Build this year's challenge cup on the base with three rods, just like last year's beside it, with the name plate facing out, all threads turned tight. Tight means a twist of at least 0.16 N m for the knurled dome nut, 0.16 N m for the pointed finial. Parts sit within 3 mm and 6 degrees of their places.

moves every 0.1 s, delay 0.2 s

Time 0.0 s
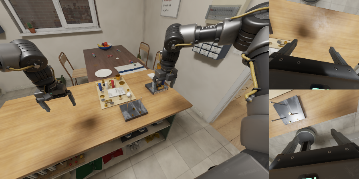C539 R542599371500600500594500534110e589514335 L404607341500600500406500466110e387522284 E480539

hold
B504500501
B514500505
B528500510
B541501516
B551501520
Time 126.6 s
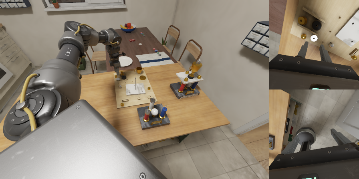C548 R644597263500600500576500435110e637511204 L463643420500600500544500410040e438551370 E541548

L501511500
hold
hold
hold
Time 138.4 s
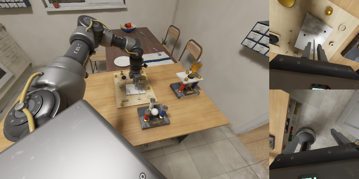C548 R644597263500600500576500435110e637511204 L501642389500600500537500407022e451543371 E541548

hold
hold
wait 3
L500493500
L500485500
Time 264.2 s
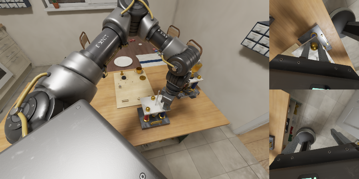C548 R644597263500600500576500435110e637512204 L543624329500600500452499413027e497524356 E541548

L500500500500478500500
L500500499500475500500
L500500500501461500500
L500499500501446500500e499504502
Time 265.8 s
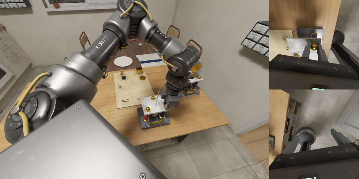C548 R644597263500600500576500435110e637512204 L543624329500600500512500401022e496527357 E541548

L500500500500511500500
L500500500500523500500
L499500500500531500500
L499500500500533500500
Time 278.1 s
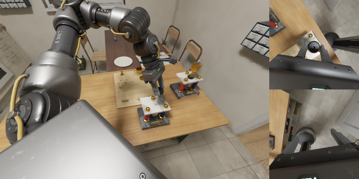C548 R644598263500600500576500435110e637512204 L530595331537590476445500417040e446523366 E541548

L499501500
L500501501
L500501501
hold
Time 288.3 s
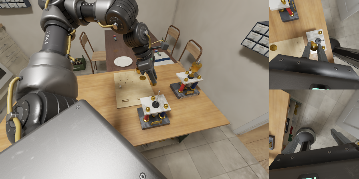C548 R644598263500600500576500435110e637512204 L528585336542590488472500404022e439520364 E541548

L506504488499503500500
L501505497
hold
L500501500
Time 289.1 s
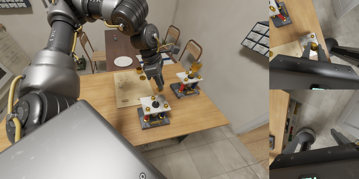C548 R644597263500600500576500435110e637512204 L531586332541590486469499405022e444519364 E541548

L499500500
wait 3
L499501500
L499502500
L499504500
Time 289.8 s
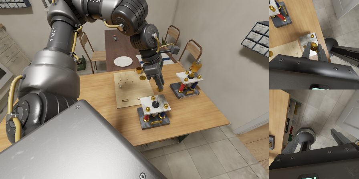C548 R644597263500600500576500435110e637512204 L531586331541590486469499405022e444519364 E541548

L500505500
L500506500
L500506500
L500505500
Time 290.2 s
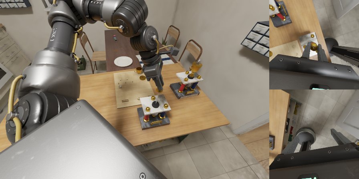C548 R644597263500600500576500435110e637512204 L531588332541590486469499405022e445520364 E541548

L500505500
L500505499
L500505499
L500504500
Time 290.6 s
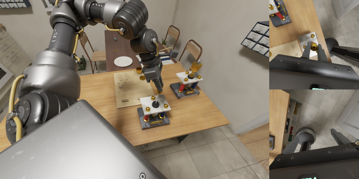C548 R644597263500600500576500435110e637512204 L531590331541590486469499405022e445521365 E541548

hold
hold
hold
L499506500
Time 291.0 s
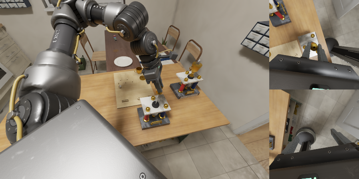C548 R644597263500600500576500435110e637512204 L531591331541590486469499405022e445522365 E541548

L500514500
L500526500
L500534500
L499539500
L500539500e507523506
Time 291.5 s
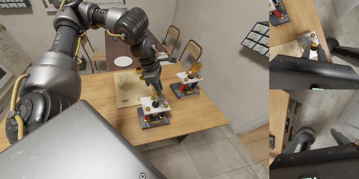C548 R644597263500600500576500435110e637512204 L531599332541590486469499405022e447527367 E541548

L500534500
L500527500
L499517500
L499509500
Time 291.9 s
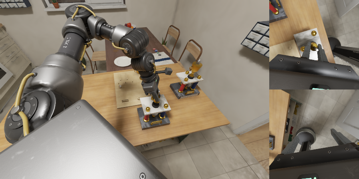C548 R644597263500600500576500435110e637511204 L531611331541590486469499405022e449535369 E541548

L500503500
L500501500
hold
hold
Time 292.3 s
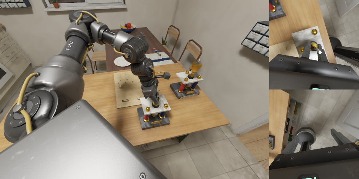C548 R644597263500600500576500435110e637511204 L531615332541590486469499405022e449537370 E541548

L500501500500500500510
hold
hold
hold
L500495499
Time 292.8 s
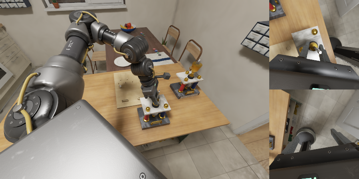C548 R644597263500600500576500435110e637511204 L531615332541590486469499405032e449537370 E541548

L500488499
L500476500
L500462500
L500451500e492466491
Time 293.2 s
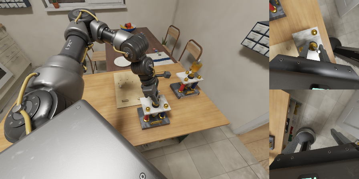C548 R644597263500600500576500435110e637511204 L531611331542590486469499405032e449535369 E541548

L500445501e490463489
L498452507500498500500
L497466517500494500500
L494488532500490500539
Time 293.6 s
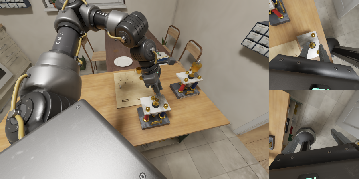C548 R644598263500600500576500435110e637512204 L530592332542590486469500405032e444523366 E541548

L493508547500486500500
L490523557500483500500
L489530561500481500500
L489531562500481500500e485520502
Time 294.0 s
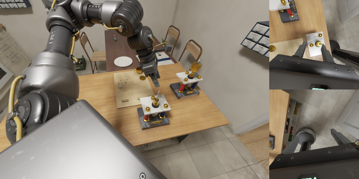C548 R644598263500600500576500435110e637512204 L528592348544590493486499401065e438526366 E541548

L489531562501481500500
L490531562501481500500
L490532562501481500500
L490531562501481500500
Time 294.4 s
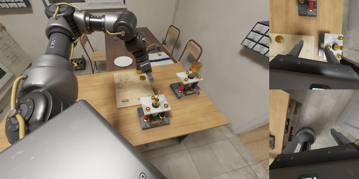C548 R644597263500600500576500435110e637511204 L523605375544590505514499401071e432533367 E541548

L489531563501480500500
L489531563501480500500
L490531561501481500500
L490531561501481500500e516514505
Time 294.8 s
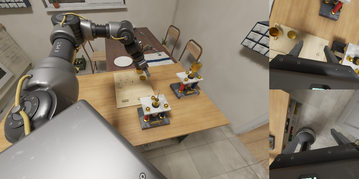C548 R644597263500600500576500435110e637511204 L519617398541590516538499408071e433541368 E541548

L490531562501480500500
L490531563501481500500
L490531563501481500500
L490530561501481500500
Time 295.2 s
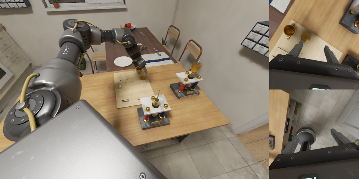C548 R644598263500600500576500435110e637512204 L515629422535590525560499420071e441547370 E541548

L491529557501482500500
L492524548501485500500
L495517535501489500500
L498509521501493500500
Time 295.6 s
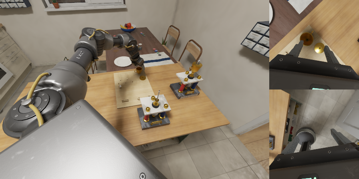C548 R644598263500600500576500435110e637512204 L511640443529590532576499435071e456556371 E541548

L500504509
hold
L500500500
hold
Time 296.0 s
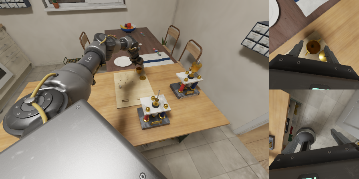C548 R644598263500600500576500435110e637512204 L511641446527590534579499438071e462559371 E541548

L500501500
L501509500
L500517499
L500521499
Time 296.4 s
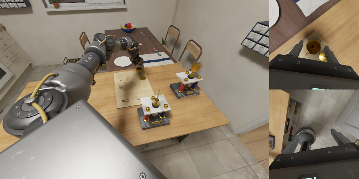C548 R644598263500600500576500435110e637512204 L511642446527590534579499438071e463560371 E541548

L499518500
L500510500
hold
hold
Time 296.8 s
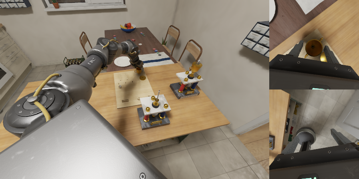C548 R644598263500600500576500435110e637512204 L511649446527590534579499438071e464565370 E541548

L500500500500500500493
L500500500
hold
L500500500500500500493
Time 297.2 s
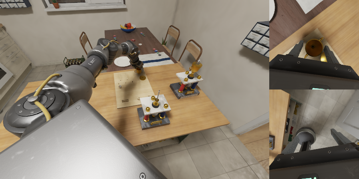C548 R644598263500600500576500435110e637512204 L511649446527590534579499438064e465565370 E541548

hold
L500499500501500500493
hold
L500499500500500500493
